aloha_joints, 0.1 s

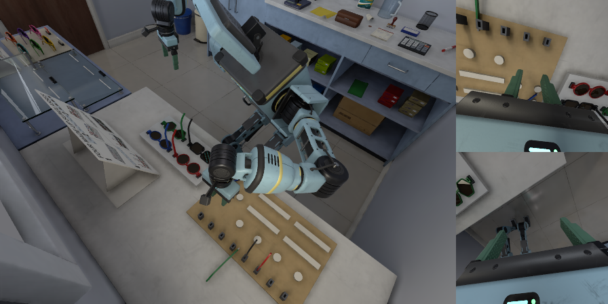R joints 22 132 39 117 134 -86 46, 401 -278 204, 0 0 -100, 0 -100 0, 110. L joints 145 63 -93 98 -80 102 52, 522 387 107, 2 -1 -100, 28 -96 1, 38. Torso joints 252. Base. Camera 702 662 793, -35 -49 -80, -85 52 6
[2.530, 1.105, -1.619, 1.704, -1.397, 1.775, 0.903, 0.34, 0.382, 2.308, 0.686, 2.049, 2.346, -1.500, 0.805, 1.00, 0.252, 0.000, 0.000, 0.000]

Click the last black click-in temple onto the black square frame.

[2.527, 1.209, -1.603, 1.680, -1.439, 1.809, 0.773, 0.34, 0.381, 2.309, 0.686, 2.050, 2.345, -1.500, 0.805, 1.00, 0.252, 0.000, 0.000, 0.000]
